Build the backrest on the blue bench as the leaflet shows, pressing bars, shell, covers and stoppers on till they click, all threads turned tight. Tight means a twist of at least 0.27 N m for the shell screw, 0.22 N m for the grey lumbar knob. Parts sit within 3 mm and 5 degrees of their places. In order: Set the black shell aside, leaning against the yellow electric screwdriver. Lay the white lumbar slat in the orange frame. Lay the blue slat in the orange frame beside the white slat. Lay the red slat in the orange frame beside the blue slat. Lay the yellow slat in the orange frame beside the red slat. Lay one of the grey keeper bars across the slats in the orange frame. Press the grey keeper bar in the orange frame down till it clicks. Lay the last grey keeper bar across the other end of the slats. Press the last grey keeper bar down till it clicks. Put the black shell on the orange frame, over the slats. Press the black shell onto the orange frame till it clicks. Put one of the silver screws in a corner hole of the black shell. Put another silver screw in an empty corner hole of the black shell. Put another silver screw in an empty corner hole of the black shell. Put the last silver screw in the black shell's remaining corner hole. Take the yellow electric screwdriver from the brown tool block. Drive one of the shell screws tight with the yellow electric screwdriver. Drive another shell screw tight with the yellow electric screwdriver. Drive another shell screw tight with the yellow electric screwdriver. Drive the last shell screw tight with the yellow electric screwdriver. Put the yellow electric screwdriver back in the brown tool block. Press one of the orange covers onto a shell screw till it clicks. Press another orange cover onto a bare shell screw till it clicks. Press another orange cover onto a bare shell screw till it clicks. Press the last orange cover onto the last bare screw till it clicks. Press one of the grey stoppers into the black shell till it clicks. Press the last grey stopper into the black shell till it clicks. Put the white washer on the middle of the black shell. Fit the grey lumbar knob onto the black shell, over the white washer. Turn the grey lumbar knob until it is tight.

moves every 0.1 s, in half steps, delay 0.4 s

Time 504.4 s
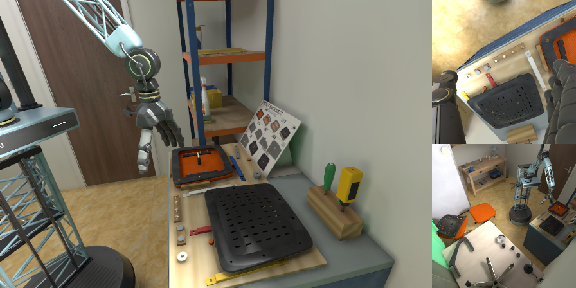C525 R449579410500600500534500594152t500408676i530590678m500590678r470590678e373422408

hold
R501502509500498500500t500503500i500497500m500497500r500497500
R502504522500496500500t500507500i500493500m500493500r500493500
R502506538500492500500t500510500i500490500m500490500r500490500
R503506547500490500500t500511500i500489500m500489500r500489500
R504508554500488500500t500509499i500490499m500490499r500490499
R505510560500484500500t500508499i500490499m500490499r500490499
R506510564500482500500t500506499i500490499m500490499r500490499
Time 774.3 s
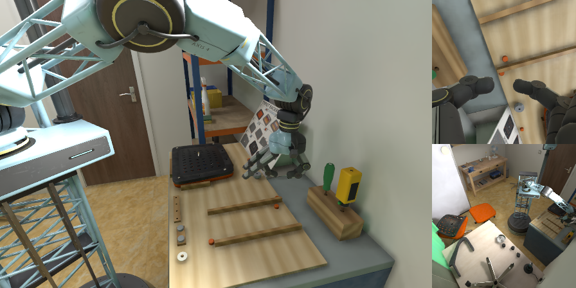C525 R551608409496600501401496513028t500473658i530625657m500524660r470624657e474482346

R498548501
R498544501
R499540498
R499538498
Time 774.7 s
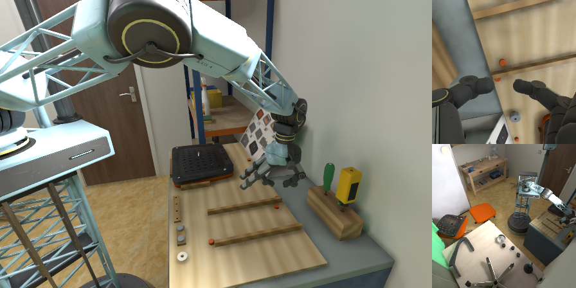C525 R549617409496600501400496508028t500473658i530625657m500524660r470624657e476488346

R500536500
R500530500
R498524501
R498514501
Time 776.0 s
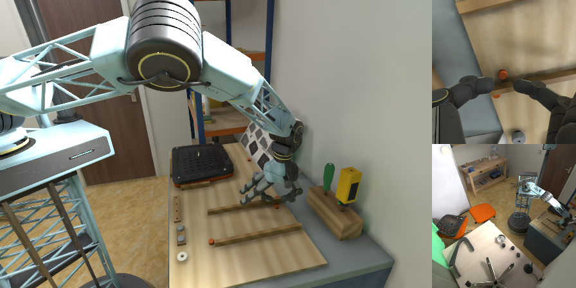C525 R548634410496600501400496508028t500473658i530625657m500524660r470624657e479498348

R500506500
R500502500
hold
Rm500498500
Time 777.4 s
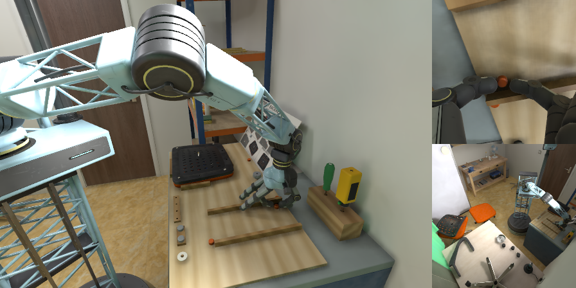C525 R548640410496600501400496507017t500478659i530625657m500518660r470624657e480503349

Rt500502498i500495504m500495497r500494505
Ri500493506m500495496r500493506
Rt500503499i500493506m500495498r500492506
Rt500502499i500492506m500496498r500492506
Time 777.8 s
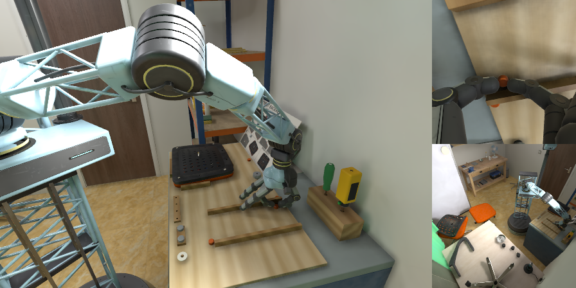C525 R548640410496600501400496507011t500481659i530625657m500515661r470624657e480502349

Rr500492506
hold
Ri500496502
hold
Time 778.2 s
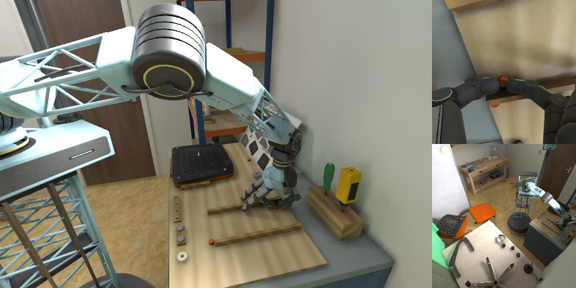C525 R548640410496600501400496507011t500480658i530618663m500514660r470617663e480502349

hold
hold
hold
hold
hold
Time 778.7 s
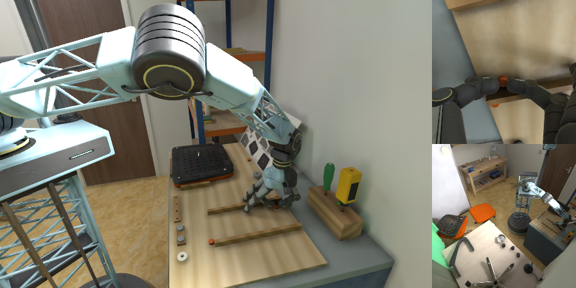C525 R548640410496600501400496507011t500480658i530610668m500514660r470610668e480502349

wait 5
R499496498
R497486499
R497464502
R487442505
R456440517e486446488
R421452531
R395476542
R388488546
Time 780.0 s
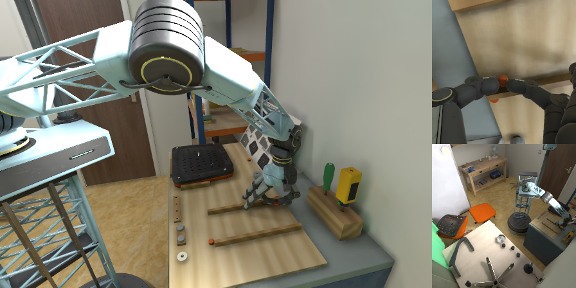C525 R548636410496600501400496507011t500480658i530610668m500514660r470610668e480500349

R383498546i500499501r500499500
R385498545i500497502m500495497r500498501
R383498546t500503499i500495503m500494497r500496502
R386498547i500494504r500494503e488462535
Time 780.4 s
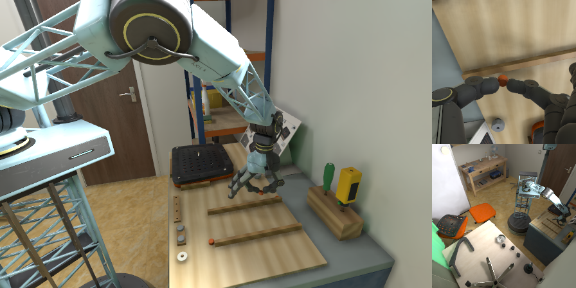C525 R534628416497600501400497507010t500480658i530610668m500514660r470610668e476487348

R385498545i500494504r500493504
R385498545i500495503
R385496545r500496502
R384498548
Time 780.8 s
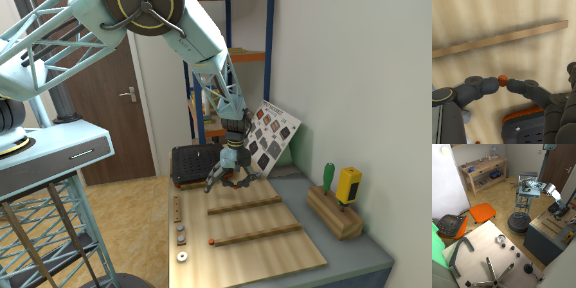C525 R511627426497600501400497507010t500480658i530608669m500514660r470608669e473476355

R385498545
R385498545
R388498543e483478566
R395498542
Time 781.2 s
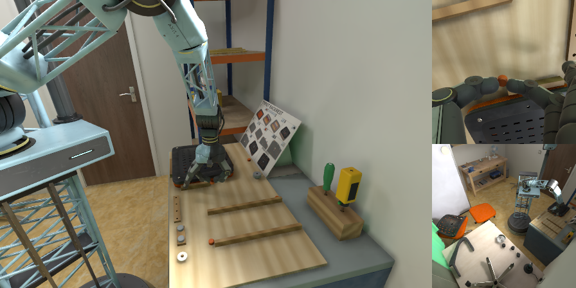C525 R485627437496600501400496507010t500480658i530601673m500514660r470601673e470468365

R409498535
R429498529
R458498516
Rm500496498
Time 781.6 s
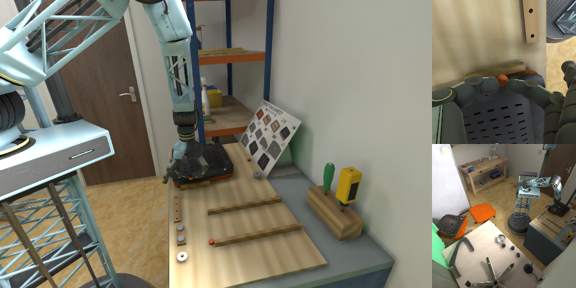C525 R462627446496600501400496507010t500480658i530601673m500514660r470600673e466461381

Ri500502499r500503499
R500500500501500502500t500502499i500505497m500497499r500506497
Ri500507496r500507496
R501502502i500506496r500506497
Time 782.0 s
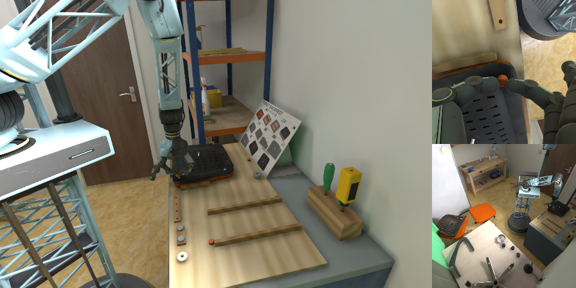C525 R450626451496600500400496507010t500480658i530601673m500514660r470600673e463458392

R505506504501502502500i500505497r500505497
R506508506
hold
hold
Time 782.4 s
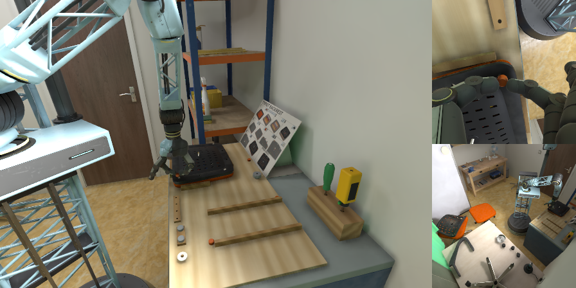C525 R450626451495600501400495507010t500480658i530605671m500514660r470605671e463459391

hold
R499502498499500498500
R499504498
R499504498
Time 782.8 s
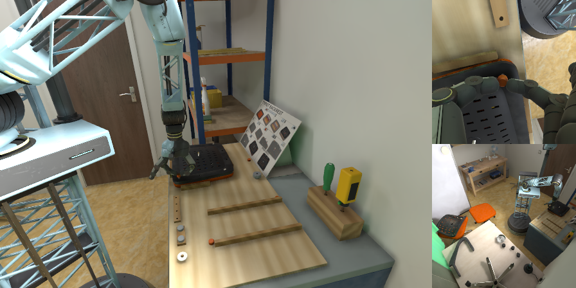C525 R451628452494600501400494508010t500480658i530610668m500514660r470610668e464460391

R501506497
R501508497
R500508500
R498506501
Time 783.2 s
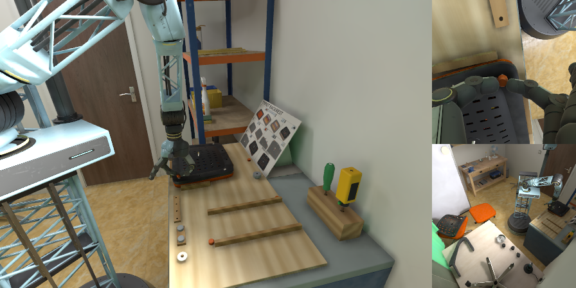C525 R451628452495600501400495508010t500480658i530610668m500514660r470610668e464460392

R500506500
R500508500
R500508500
R500510500
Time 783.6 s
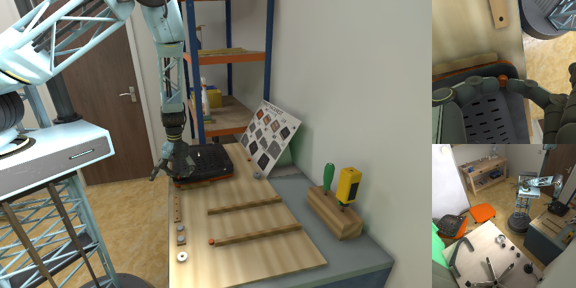C525 R451629452495600501400495508010t500480658i530610668m500513660r470610668e465461393

R500510500t500503499m500496498
R500510500i500499501m500495499r500498501
Ri500497502m500494498r500497502
Ri500494503r500495503
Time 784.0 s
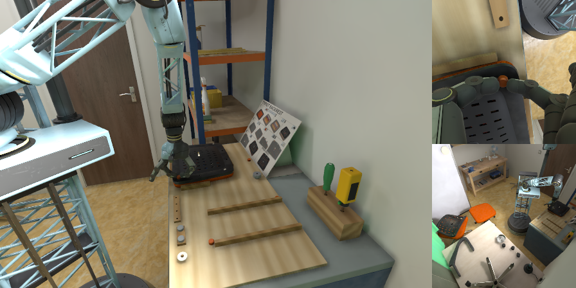C525 R451630452495600501400495508010t500481658i530610668m500514660r470610668e465462393

Ri500494504r500494504
Ri500494503r500494503
hold
hold
R500504500i500499501m500493498r500499501
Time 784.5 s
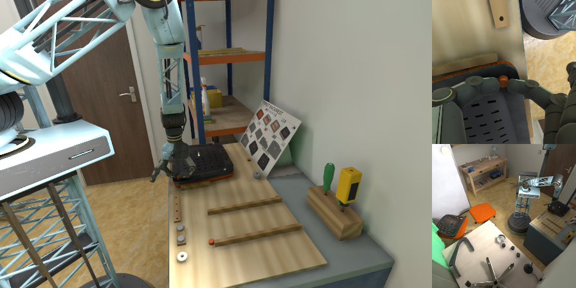C525 R451630452495600501400495508010t500481657i530607670m500515659r470607670e465462393

R500500500t500502500m500495499
R500500500t500501500m500498500
Rt500500499i500500499m500500499r500500499
Rt500499499i500500499m500501499r500500499
Rt500498500m500502500
Rt500498500i500501500m500502500
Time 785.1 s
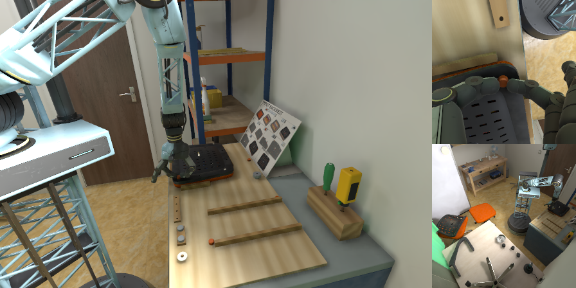C525 R451630452495600501400495508010t500481657i530601673m500514660r470601673e465462393

Rt500496500m500504500
Rt500494500i500508496m500508500r500508496
Rt500496501i500514491r500516491
Rt500497501i500516489m500505501r500515491
Ri500514490r500513491
Ri500510493r500510492
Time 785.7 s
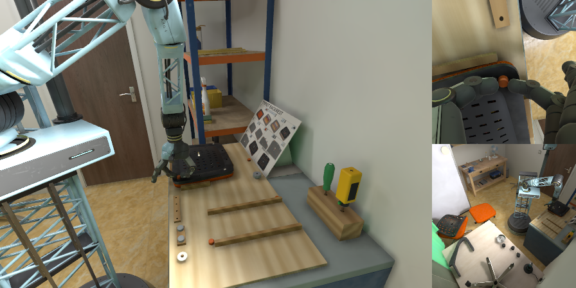C525 R451630452495600501400495508014t500479657i530602673m500517659r470601673e465462393

Ri500507495
Ri500504497r500505496
hold
Rr500501499
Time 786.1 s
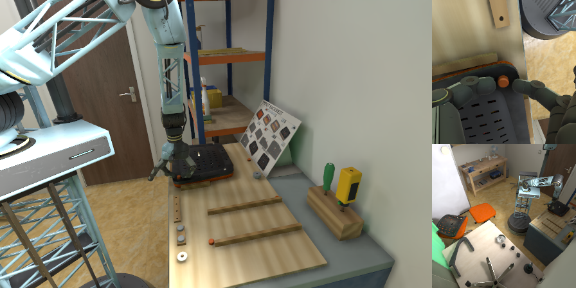C525 R451630452495600501400495508025t500475657i530615664m500523660r470615665e465462393

hold
hold
R505478488499508498500t500499500m500501500r500503497
R513460471499518498500
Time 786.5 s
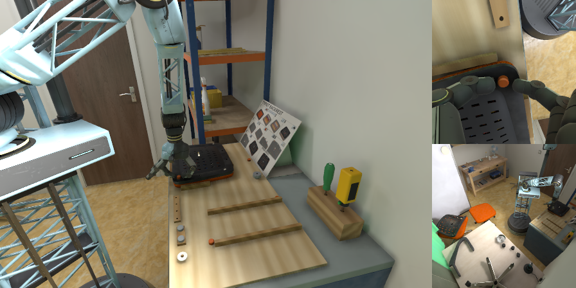C525 R451630452495600501400495508026t500474658i530624657m500523660r470625657e465462393

R524464446499536498500
R535488426498550501500
R542502419497560499500
R540506418499566498500
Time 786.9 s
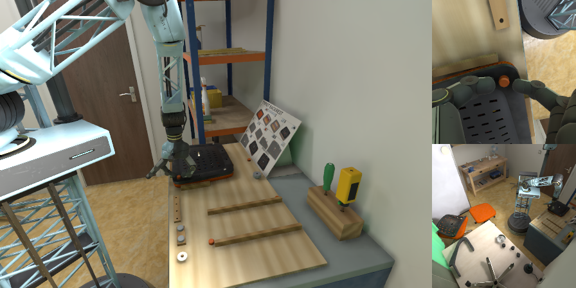C525 R451629451495600500401495510026t500474658i530624657m500524660r470621660e464460393

R536504420499570498500
R537504422499572498500
R538504424499572498500
R537504425499574498500
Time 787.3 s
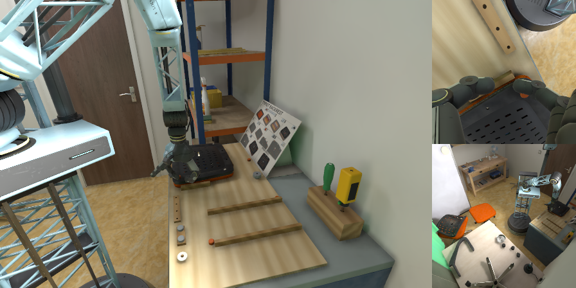C525 R458625436496600501411497546028t500473658i530624657m500524660r470622659e461453384

R535504426499574498500e493488481
R537506425499576498500
R537504425499574498500
R535504426499574498500
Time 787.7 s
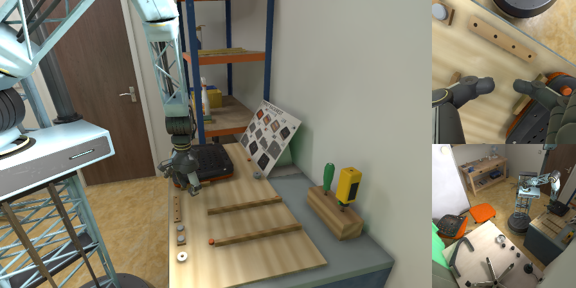C525 R466626420498600502445497584028t500473658i530624657m500524660r470622659e458449380

R537504425501574497500
R538506424502572499500
R539504421502570499500
R537504417502568499500
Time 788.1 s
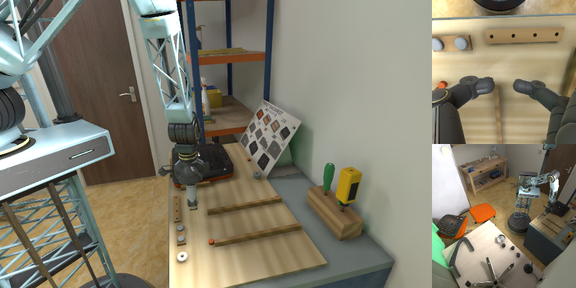C525 R473627405500600502496498600028t500473658i530624657m500524660r470622659e457447376

R538504419502562499500
R538508426502554499500
R532520437502542499500
R520528455500528500500
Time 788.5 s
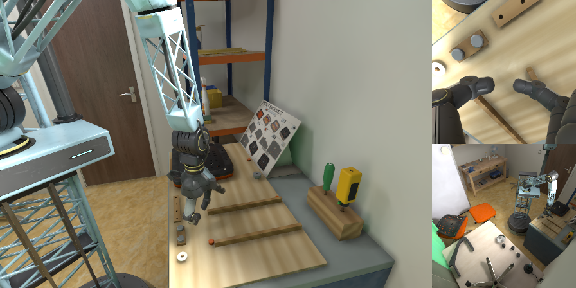C525 R480628389502600503546497589028t500473658i530624657m500524660r470622659e457447368

R510522478500514500500
hold
hold
hold
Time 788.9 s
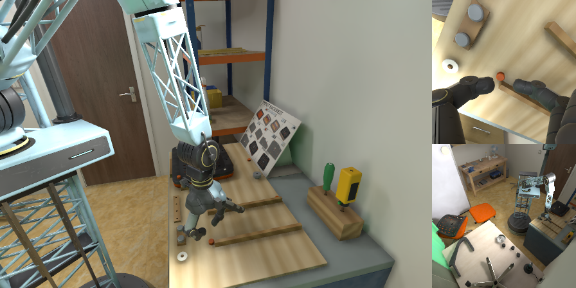C525 R487631375503600503574496567028t500473658i530624657m500524660r470622659e458449358

R500500500
R502508499
R500522500
R501530502
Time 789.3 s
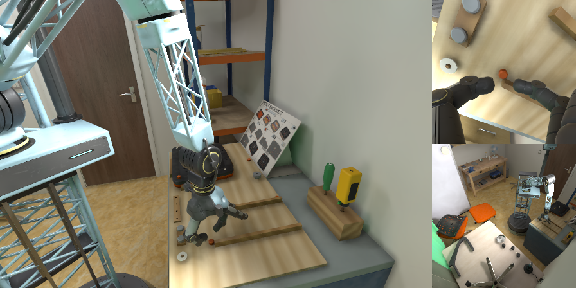C525 R488633373503600503577496564028t500473658i530624657m500524660r470622659e459452357

R501528502
R502522499499500498500
R499518498
hold
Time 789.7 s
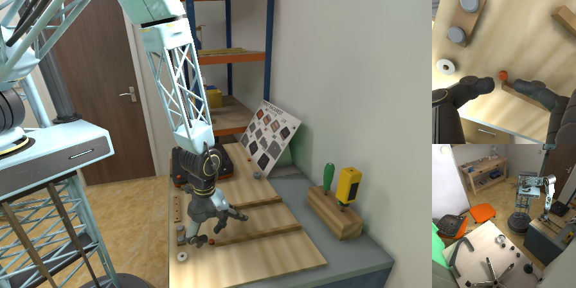C525 R488636373503600503576496564028t500473658i530624657m500524660r470622659e461453358

R500504500
hold
hold
hold
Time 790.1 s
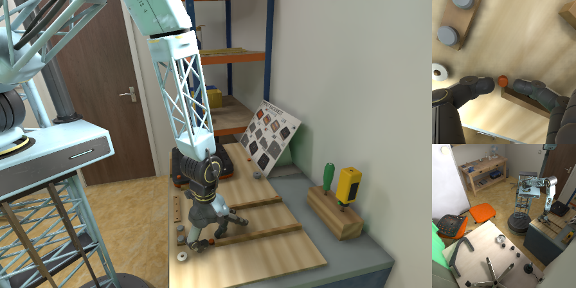C525 R488640373503600503576496564028t500473658i530624657m500524660r470622659e464457362

Rt500504500m500496500r500502498
Rt500505500m500495500
Rt500505500m500495500
Rt500504500m500495500r500503497
